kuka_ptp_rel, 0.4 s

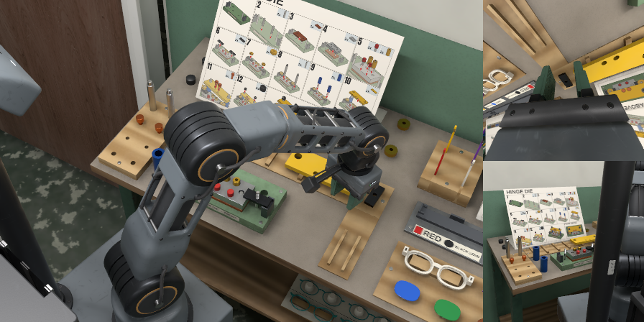R joints 20 17 103 0 60 -11, 469 -147 85, -1 0 -100, 15 99 0, 34. Torso joints 360. Base. Camera -248 -487 1152, 47 41 -78, 67 -74 1

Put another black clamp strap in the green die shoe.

PTP_REL {A1 -0.46, A2 13.14, A3 -14.48, A4 -0.19, A5 0.84, A6 -12.69}
